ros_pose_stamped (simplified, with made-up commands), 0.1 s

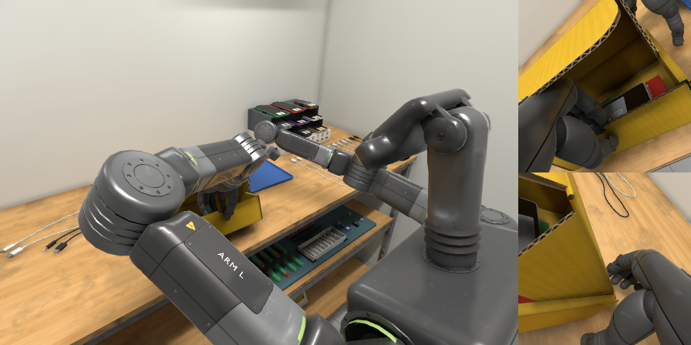R 674 -50 864, -23 17 -96, 65 76 -2, 76, tips 15 1 124, 21 92 125, 4 93 125, -12 93 122, -28 94 108. L 555 62 914, -7 5 -100, -100 -4 7, 0, tips 17 -34 123, 22 -47 124, 4 -49 125, -13 -52 122, -27 -59 109. Base. Camera 7 422 1384, 67 -58 -47, -65 -76 3
right_pose: {position: {x: 0.6737, y: -0.0497, z: 0.8645}, orientation: {x: -0.346, y: -0.927, z: -0.041, w: 0.138}}
right_gripper: {position: 0.0760}
right_thumb: {thumb_x: 0.0149, thumb_y: 0.0013, thumb_z: 0.1243}
right_index: {index_x: 0.0211, index_y: 0.0919, index_z: 0.1254}
right_middle: {middle_x: 0.0036, middle_y: 0.0927, middle_z: 0.1251}
right_ring: {ring_x: -0.0122, ring_y: 0.0931, ring_z: 0.1218}
right_little: {little_x: -0.0279, little_y: 0.0938, little_z: 0.1075}
left_pose: {position: {x: 0.5549, y: 0.0620, z: 0.9144}, orientation: {x: 0.720, y: -0.693, z: -0.041, w: 0.008}}
left_gripper: {position: 0.0000}
left_thumb: {thumb_x: 0.0167, thumb_y: -0.0338, thumb_z: 0.1227}
left_index: {index_x: 0.0216, index_y: -0.0466, index_z: 0.1243}
left_middle: {middle_x: 0.0036, middle_y: -0.0490, middle_z: 0.1252}
left_ring: {ring_x: -0.0129, ring_y: -0.0525, ring_z: 0.1223}
left_little: {little_x: -0.0270, little_y: -0.0593, little_z: 0.1093}
base: {forward: 0.0000, left: 0.0000, turn_left: 0.000}

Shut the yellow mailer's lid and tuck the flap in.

right_pose: {position: {x: 0.6750, y: -0.0498, z: 0.8642}, orientation: {x: -0.346, y: -0.927, z: -0.041, w: 0.138}}
right_gripper: {position: 0.0761}
right_thumb: {thumb_x: 0.0149, thumb_y: 0.0014, thumb_z: 0.1243}
right_index: {index_x: 0.0211, index_y: 0.0921, index_z: 0.1253}
right_middle: {middle_x: 0.0037, middle_y: 0.0929, middle_z: 0.1252}
right_ring: {ring_x: -0.0121, ring_y: 0.0933, ring_z: 0.1218}
right_little: {little_x: -0.0278, little_y: 0.0939, little_z: 0.1079}
left_pose: {position: {x: 0.5567, y: 0.0624, z: 0.9173}, orientation: {x: 0.720, y: -0.693, z: -0.047, w: 0.010}}
left_thumb: {thumb_x: 0.0187, thumb_y: -0.0508, thumb_z: 0.1167}
left_index: {index_x: 0.0196, index_y: -0.0346, index_z: 0.1183}
left_middle: {middle_x: 0.0046, middle_y: -0.0420, middle_z: 0.1212}
left_ring: {ring_x: -0.0127, ring_y: -0.0510, ring_z: 0.1214}
left_little: {little_x: -0.0270, little_y: -0.0583, little_z: 0.1093}
base: {forward: -0.0002, left: 0.0000, turn_left: 0.000}
